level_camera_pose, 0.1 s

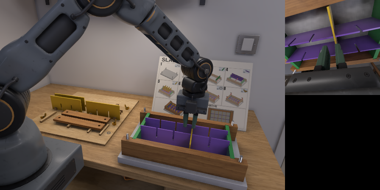R 164 337 561, 0 100 0, 94 0 -33, 16. Base. Camera 463, 0 39 92, 100 -1 0
R541584390500600500594500467016 B500500500

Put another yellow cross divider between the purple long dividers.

R531580396500600500590500457016
